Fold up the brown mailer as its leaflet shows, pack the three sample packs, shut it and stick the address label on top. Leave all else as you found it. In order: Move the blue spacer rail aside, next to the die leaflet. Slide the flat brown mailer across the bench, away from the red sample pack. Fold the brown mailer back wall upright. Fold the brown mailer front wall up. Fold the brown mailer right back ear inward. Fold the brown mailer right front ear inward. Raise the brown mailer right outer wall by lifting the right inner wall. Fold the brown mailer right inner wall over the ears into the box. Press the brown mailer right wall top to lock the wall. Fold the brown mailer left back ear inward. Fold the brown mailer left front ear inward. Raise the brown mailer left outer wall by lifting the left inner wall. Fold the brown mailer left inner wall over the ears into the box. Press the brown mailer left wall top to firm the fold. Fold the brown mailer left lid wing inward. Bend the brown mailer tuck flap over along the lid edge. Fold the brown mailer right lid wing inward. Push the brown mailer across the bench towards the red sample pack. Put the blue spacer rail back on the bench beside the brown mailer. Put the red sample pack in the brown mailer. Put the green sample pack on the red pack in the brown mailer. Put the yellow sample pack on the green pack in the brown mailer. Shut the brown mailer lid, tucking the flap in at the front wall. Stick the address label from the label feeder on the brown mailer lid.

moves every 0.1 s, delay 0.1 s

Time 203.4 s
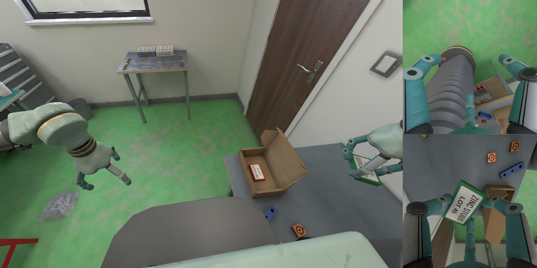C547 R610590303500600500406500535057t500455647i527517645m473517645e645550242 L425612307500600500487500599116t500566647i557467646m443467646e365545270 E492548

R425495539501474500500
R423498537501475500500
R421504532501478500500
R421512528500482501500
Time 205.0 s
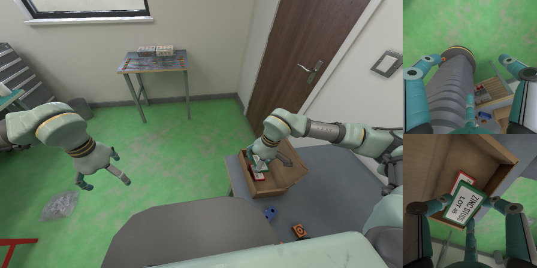C547 R561635331499600500401499489057t500455647i527517645m473517645e623569298 L425611306500600500487500599116t500566647i557467646m443467646e365545270 E492548

R500499499
hold
hold
hold
R507512499i492494497m509494497
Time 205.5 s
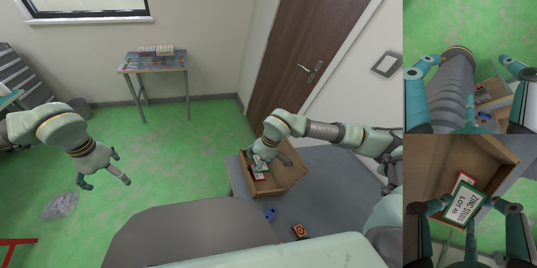C547 R561636331500600500401500489057t500455647i528517645m473517645e624569298 L425612306500600500487500599116t500566647i557467646m443467646e365545270 E492548

R513526500
R513539500
R508541500m506491497
R502535499
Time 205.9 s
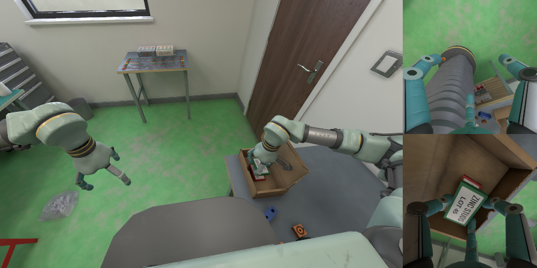C547 R565645331500600500401500489055t500456647i526519645m476519645e625572296 L425612306500600500487500599116t500566647i557467646m443467646e365545270 E492548

R500525499i495491498m505490497
hold
R500504499
hold
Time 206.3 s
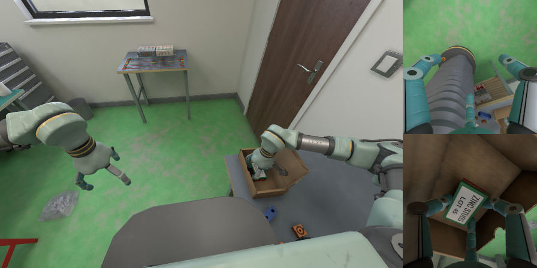C547 R565653331500600500401500489055t500456647i526518645m476518645e623577295 L425612306500600500487500599116t500566647i557467646m443467646e365545270 E492548

hold
Rm504489498
hold
R500499499t500507499i498495499m502495499
Rt500501500i501500500m501500500
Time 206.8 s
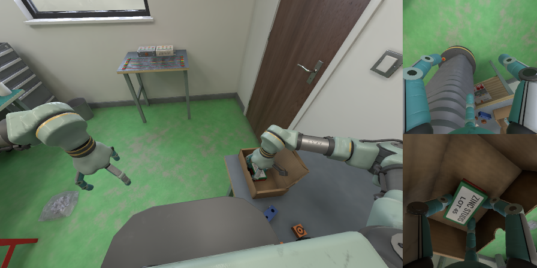C547 R565653331500600500401500489055t500456647i525518645m475518645e623577295 L425612306500600500487500599116t500566647i557467646m443467646e365545270 E492548

Rt500499500i502501500m499501500
Rt500498500i503501500m498502500
Rt500497500i503502500m496502500
Rt500493500i512506501m488505501
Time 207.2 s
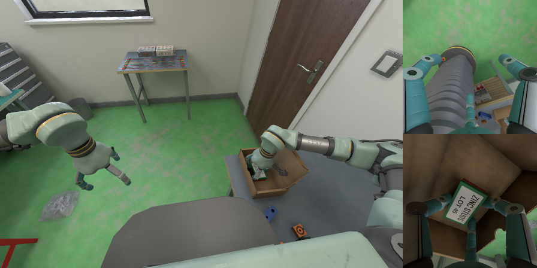C547 R565653331500600500401500489059t500453647i527520645m474520645e623577295 L425612306500600500487500599116t500566647i557467646m443467646e365545270 E492548

Rt500485500i520509501m479509501
Rt500486500i521509501m478509501
Rt500493500
Rt500500499
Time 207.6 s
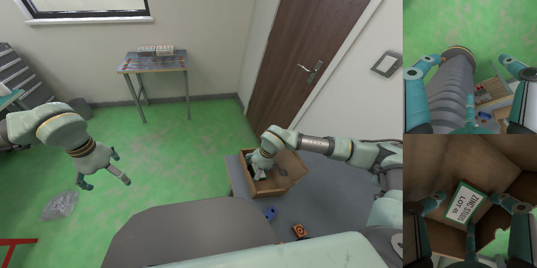C547 R565653331500600500401500489093t500440647i544527646m456527647e623577295 L425612306500600500487500599116t500566647i557467646m443467646e365545270 E492548

Rt500502500i503501500
hold
Rm499500500
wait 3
R499489499
R499472499
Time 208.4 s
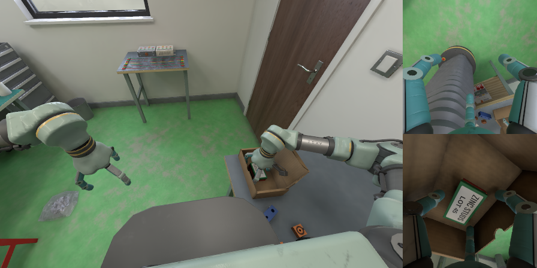C547 R565653331500600500401500489104t500440647i551530647m449530647e623577295 L425612306500600500487500599116t500566647i557467646m443467646e365545270 E492548

R495456499
R489447498
R476445496500497500500e491479519
R462445495500491500500e480479530
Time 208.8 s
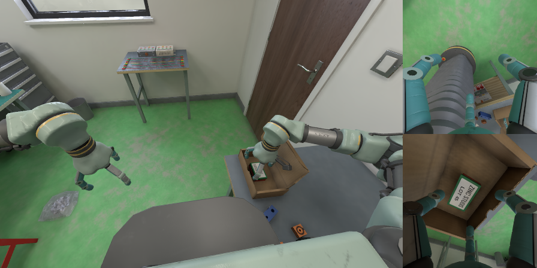C547 R563640331500600500401500489104t500440647i551530647m449530647e624572296 L425612306500600500487500599116t500566647i557467646m443467646e365545270 E492548

R449451492500483500500e469482539
R440459488499475500500e458485545
R435468485499468500500
R433474482500465500500
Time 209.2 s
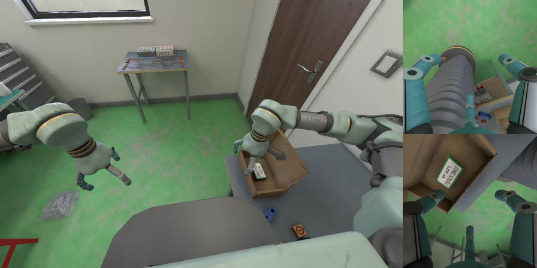C547 R546624329500600500405500469104t500440647i551530647m449530647e616566308 L425612306500600500487500599116t500566647i557467646m443467646e365545270 E492548

R432478481500463500500
R432480480500462500500
R444483483500468500500
R465489489
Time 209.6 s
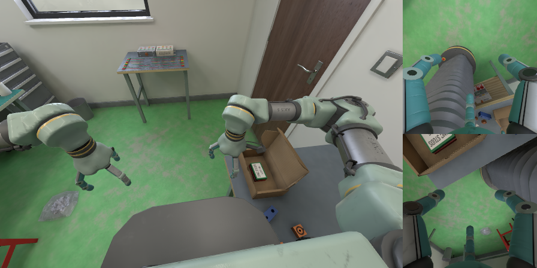C547 R523617323500600500427500432104t500440647i551530647m449530647e596563323 L425612306500600500487500599116t500566647i557467646m443467646e365545270 E492548

hold
R498498498500498501500
hold
hold
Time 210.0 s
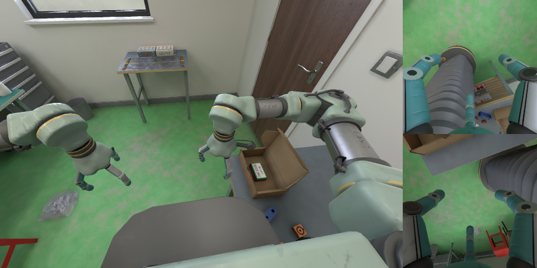C547 R517615321500600500435500424104t500440647i551530647m449530647e587560327 L425612306501600500487500599116t500566647i557467646m443467646e365545270 E492548

hold
hold
B497501497
B489506487
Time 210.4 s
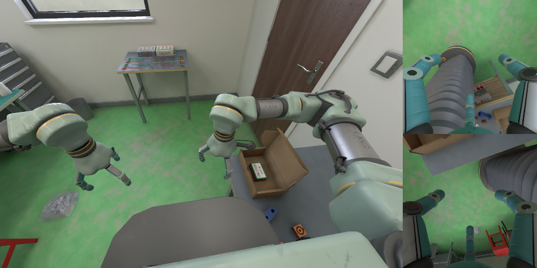C547 R517615321500600500435500424104t500440647i551530647m449530647e587561327 L425612306501600500487500599116t500566647i557467646m443467646e365545270 E492548

B477514471
B465523456
B456529445
B450533438
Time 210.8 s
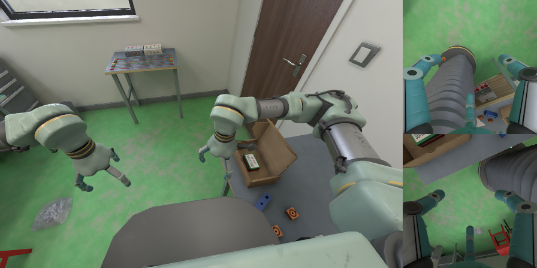C548 R517616319499600500435499424104t500440647i551530647m449530647e585560329 L425612304500600500487500599116t500566647i557467647m443467646e364545267 E492548

B447534434
B448534434
B453531439
B460527448
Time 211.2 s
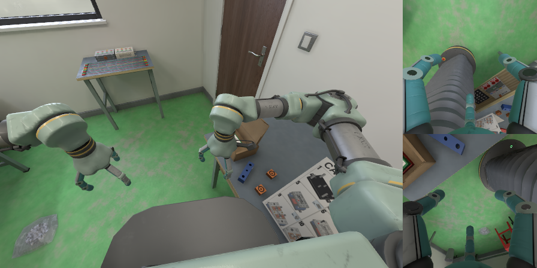C547 R517615322500600501435500424104t500440647i551530647m449530647e586561333 L425612307500600500487500599116t500566647i557467647m443467646e365545271 E492548

B469520460
B480513474
B491505488
B496498491
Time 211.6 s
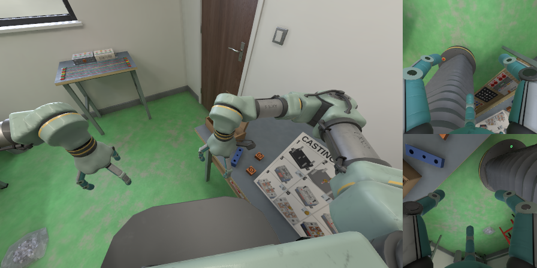C547 R517615322500600501435500424104t500440647i551530647m449530647e588561330 L425612307501600500487500599116t500566647i557467647m443467646e366545272 E492548

B492493483
B485489468
B477485456
B471482445
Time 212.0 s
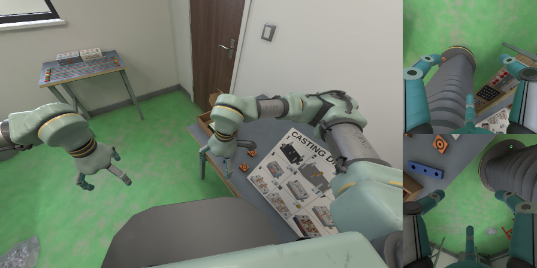C548 R518616320500600500435500424104t500440647i551530647m449530647e586561327 L426613305501600499487501599116t500566647i557467647m443467646e365545267 E492548

B467480436
B464479429
B461478424
R499500501 B460477422
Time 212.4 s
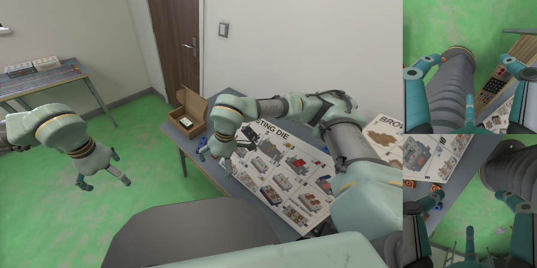C547 R517615321500600500435500424104t500440647i551530647m449530647e582561331 L425612306500600500487500599116t500566647i557467647m443467646e362545268 E492548

B461476421
B462477423
B463478428
B466480435
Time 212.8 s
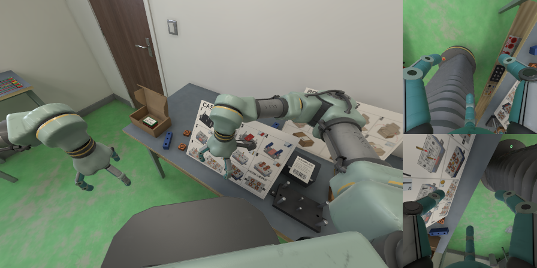C547 R517616321500600500435500424104t500440647i551530647m449530647e582561331 L425612306500600500487500599116t500566647i557467647m443467646e362545267 E492548

B471482443
L498500500500500500500 B477486453
B483489465
B489493478
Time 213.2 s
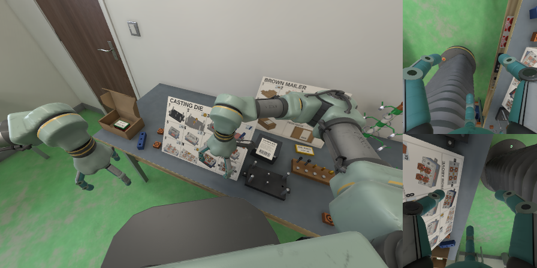C547 R517615322499600500435500424104t500440647i551530647m449530647e584561330 L425612307500600500487500599116t500566647i557467647m443467646e363545270 E492548

hold
hold
hold
R526498500500497500500t500497500i503501500m497501500 B500500499
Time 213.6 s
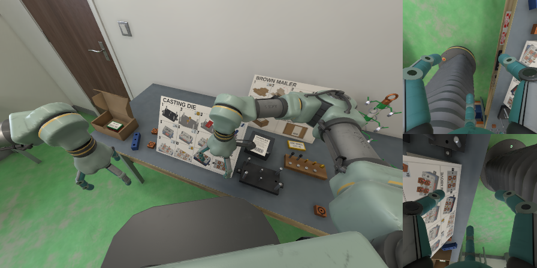C547 R517616321500600500435500424104t500440647i551530647m449530647e587561327 L425612307500600500487500599116t500566647i557467647m443467646e365545271 E492548

R555497501500494500500
R579496501500492500500
R585496502500491500500
R583497505500491500500
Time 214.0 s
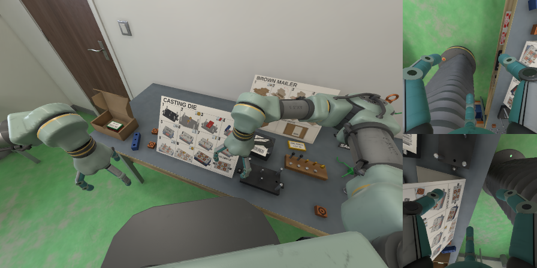C547 R534615322500600500440500420109t500437647i554531647m446531647e601559320 L425612306500600500487500599116t500566647i557467647m443467646e365545270 E492548

R580497510500491500500
R578499515500491499500
R578500520500491499500
R578501522500491499500
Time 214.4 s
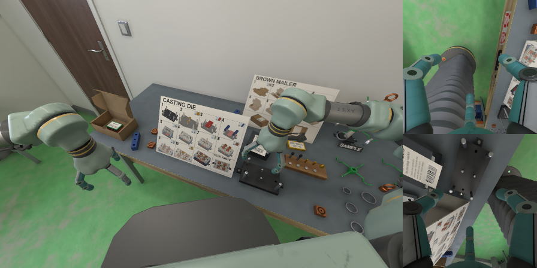C547 R561615326500600500449500414109t500437647i554531647m446531647e624555300 L425612306500600500487500599116t500566647i557467647m443467646e365545270 E492548

R578502524501491500500
R576505529501490500500
R572508534501490499500
R569511540500490499500
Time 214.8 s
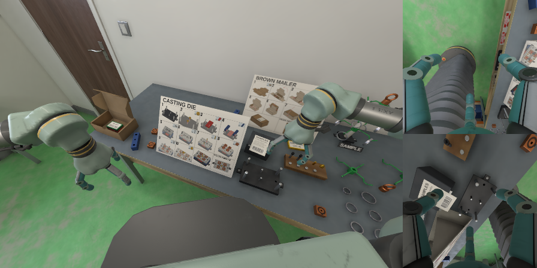C547 R587616335499600500458499409109t500437647i554531647m446531647e635553284 L425612306500600500487500599116t500566647i557467647m443467646e365545270 E492548

R566514543500491499500
R564515545500491499500
R562516546501491499500e489502521
R557519546501492499500
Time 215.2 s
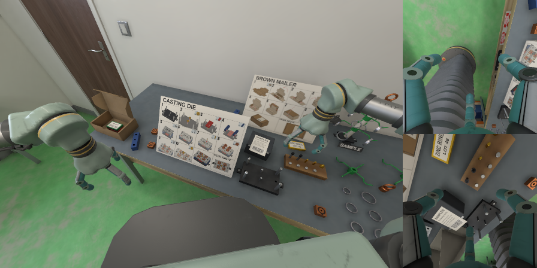C547 R610621349499600499468499405109t500437647i554531647m446531647e635554283 L425612306500600500487500599116t500566647i557467647m443467646e365545270 E492548

R550522546501494499500
R542524543501495499500
R537524541501496499500
R528518532
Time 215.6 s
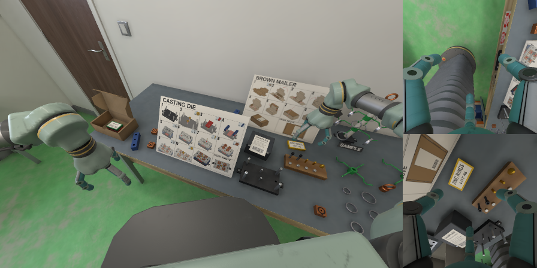C547 R627629364499600499475499403109t500437647i554531647m446531647e629556293 L425612306500600500487500599116t500566647i557467647m443467646e365545270 E492548

R515510519
R505503508501499499500
hold
hold
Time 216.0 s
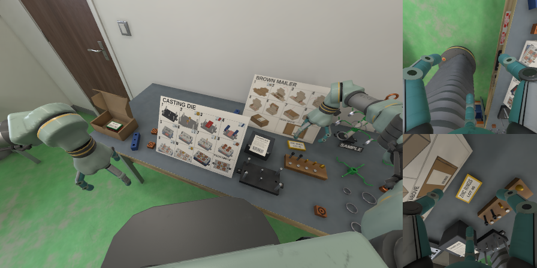C547 R634633371500600500477500403109t500437647i554531647m446531647e622559302 L425612306500600500487500599116t500566647i557467647m443467646e365545270 E492548

hold
hold
hold
R498498498
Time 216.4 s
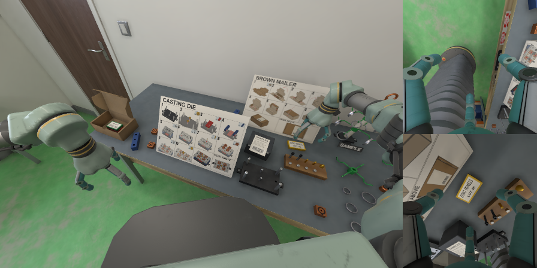C547 R633633371500600500477500403109t500437647i554531647m446531647e621559303 L425612306500600500487500599116t500566647i557467647m443467646e365545270 E492548

R497498498
hold
hold
hold
R499515497t500506500i496498500m503498500
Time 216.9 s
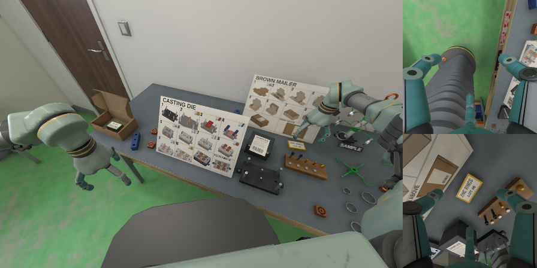C547 R633633371500600500477500403109t500437647i554531647m446531647e622559302 L425612306500600500487500599116t500566647i557467647m443467646e365545270 E492548

R499531495t500507500m504498500
R499543494i495498500
R500544495t500502500i495497500m504498500
R500540496i495497500m504498500
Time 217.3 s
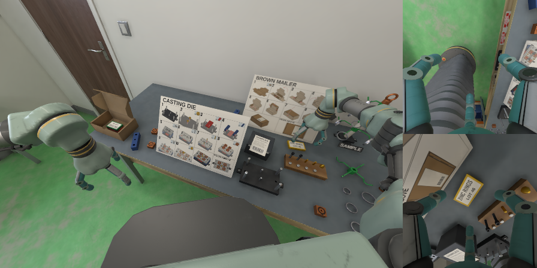C547 R633641370500600500477500403100t500443647i551529647m449529647e621564303 L425612306500600500487500599116t500566647i557467647m443467646e365545270 E492548

R500535498i496497500m504498500
R500528498t500502500i496497500m504498500
R499520499t500503500i496497500m504498500
R499511499t500504500i495498500m504498500
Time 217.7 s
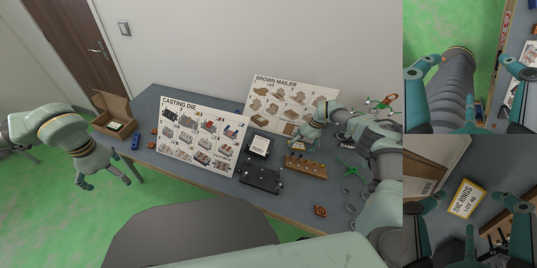C547 R633654370500600500477500403092t500444647i545526646m453527647e617571305 L425612306500600500487500599116t500566647i557467647m443467646e365545270 E492548

R499504499t500503500i495498500m504497500
Rt500503500i495498500m504497500
Rt500504500i496497500m504497500
Rt500504500i496497500m504498500
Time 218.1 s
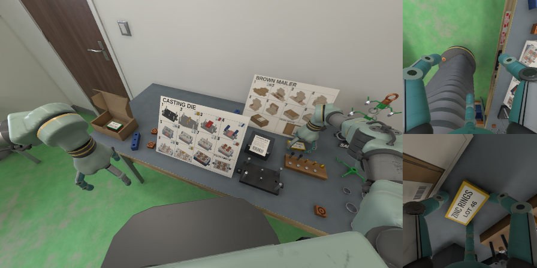C547 R633658370500600500477500403082t500448647i540524646m458524647e615573306 L425612306500600500487500599116t500566647i557467647m443467646e365545270 E492548

Rt500505500i496497500m504498500
Rt500505500i496498500m504498500
Rt500505500i496498500m504497500
Rt500505500i496498500m505497500
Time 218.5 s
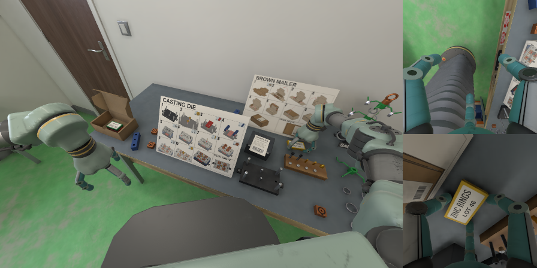C547 R633658370500600500477500403072t500454647i536521647m462522647e615573306 L425612306500600500487500599116t500566647i557467647m443467646e365545270 E492548

Rt500500499i499499500
Ri501500500m505497500
Rm505497500
Rm505497500
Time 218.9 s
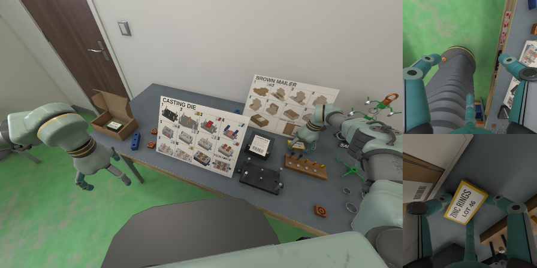C547 R633658370500600500477500403068t500454647i534520647m465520647e615573306 L425612306500600500487500599116t500566647i557467647m443467646e365545270 E492548

Rt500503500i497498499m503498499
Rt500508500i491494498m507495498
Rt500513498i486491496m511492496
R500497498t500513498m511491496
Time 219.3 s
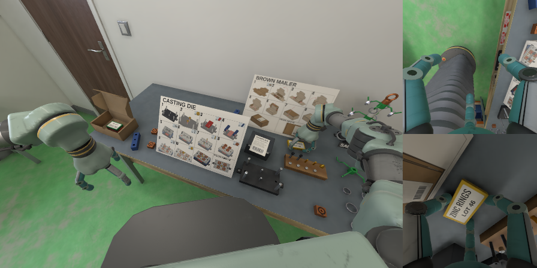C547 R633658370500600500477500403063t500454646i532519646m470519647e615573306 L425612306500600500487500599116t500566647i557467647m443467646e365545270 E492548

Rt500515497i490492497m511490496
Rt500514497i491492497m510492496
Rt500514498m509492497
Ri494492498m507491497
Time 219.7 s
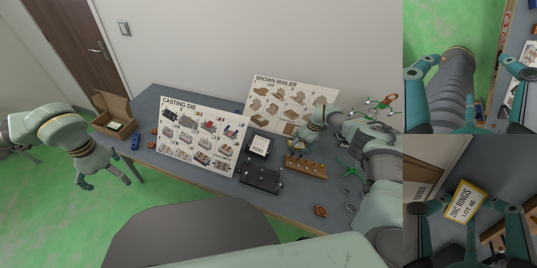C547 R633658370500600500477500403054t500455646i525518645m476518645e615573306 L425612306500600500487500599116t500566647i557467647m443467646e365545270 E492548

Ri493492498m507491497
hold
R498488497
R497471494
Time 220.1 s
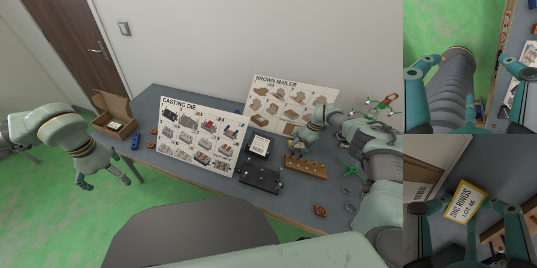C547 R633658370500600500477500403053t500455647i523518645m477518645e615573306 L425612306500600500487500599116t500566647i557467647m443467646e365545270 E492548

R496450490
R494434486
R486431479
R473437471
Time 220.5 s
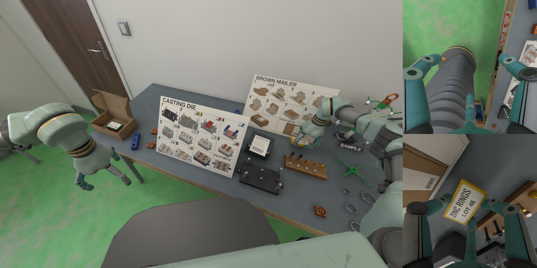C547 R632645368500600500477500403052t500455647i523518645m478518645e623565300 L425612306500600500487500599116t500566647i557467647m443467646e365545270 E492548

R459446464
R448454458499499500500i496492497m505491497
R440462455
R435470453500498500500
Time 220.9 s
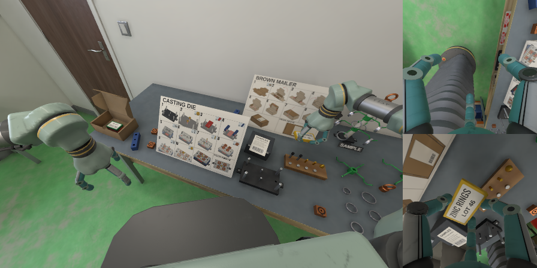C547 R621626357501600500477500403052t500455647i523518645m478518645e632555288 L425612306500600500487500599116t500566647i557467647m443467646e365545270 E492548

R432476452500498501500
R430479452499498501500
R428481454499498501500
R425484459499497501500e491497519
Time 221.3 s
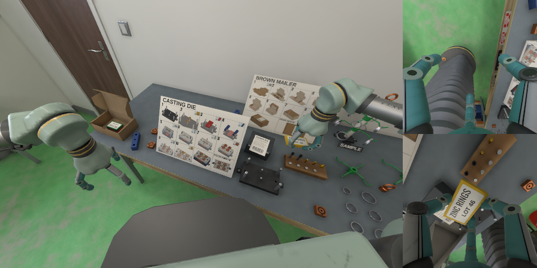C547 R600617342501600501479501402052t500455647i523518645m478518645e636552282 L425612306500600500487500599116t500566647i557467647m443467646e365545270 E492548

R422486464e483496532
R420488466499497501500
R420489469499497500500
R420490473499497500500
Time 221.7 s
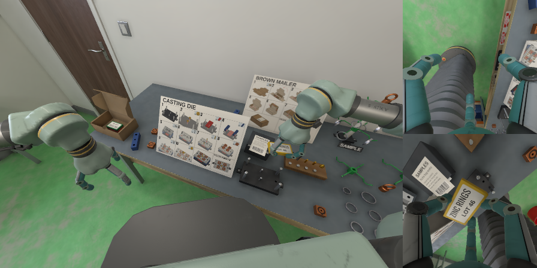C547 R574612330501600500481501402052t500455647i523518645m478518645e632551289 L425612306500600500487500599116t500566647i557467647m443467646e365545270 E492548

R420492479499497501500i496491498m504490498
R420493487500497501500
R421495493
R421496497500498501500i495493498m506492497
